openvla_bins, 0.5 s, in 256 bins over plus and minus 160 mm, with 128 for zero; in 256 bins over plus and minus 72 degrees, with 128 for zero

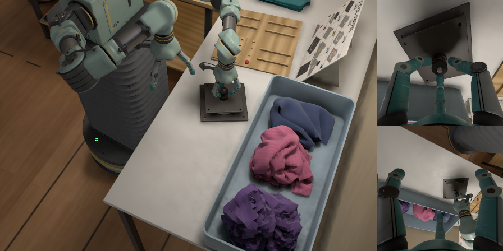R -70 -180 1311, 2 55 84, 54 -71 45, 142, tips 0 -82 147, 71 41 147, -71 41 147. L 140 -139 1581, 2 55 84, -23 -81 54, 39, tips 0 27 147, 23 -14 146, -24 -14 147. Base. Camera 2110, -2 -55 -83

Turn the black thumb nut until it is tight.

128 128 128 128 128 128 255 128 128 128 128 128 128 128 128 128 128 128 128 129 171 192 49 128 125 127 123 130 128 131 129 128 128 128 128
